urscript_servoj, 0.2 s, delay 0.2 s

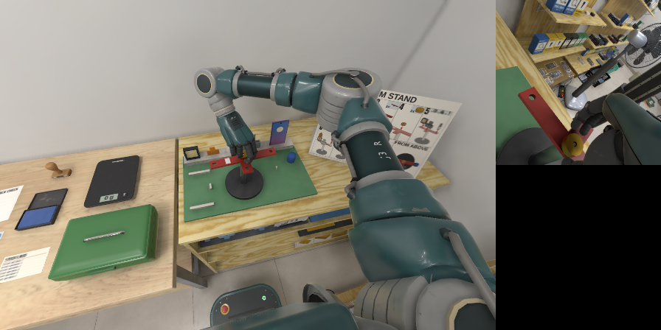R joints 91 21 -98 75 113 -116 -148, 500 -91 190, -3 -2 -100, -91 -41 3, 38, tips 15 20 125, 24 73 126, 6 73 125, -10 40 66, -22 39 59. Torso joints 802. Base. Head -13 53. Camera 127 -20 635, 58 -13 -80, -22 -97 0
servoj([1.5861, 0.3732, -1.7188, 1.3017, 1.9650, -2.0290, -2.5762])
rq_move(153)
set_thumb([0.015, 0.020, 0.125])
set_index([0.024, 0.073, 0.126])
set_middle([0.006, 0.073, 0.125])
set_ring([-0.010, 0.040, 0.066])
set_little([-0.022, 0.039, 0.059])
set_torso([0.802])
set_base([0.000, 0.000, 0.0000])
set_head([-0.2261, 0.9261])

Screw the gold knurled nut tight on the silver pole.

servoj([1.6972, 0.3439, -1.9061, 1.3014, 2.0860, -1.9247, -2.6256])
set_little([-0.021, 0.039, 0.059])
set_base([0.000, 0.000, 0.0001])
set_head([-0.2250, 0.9262])
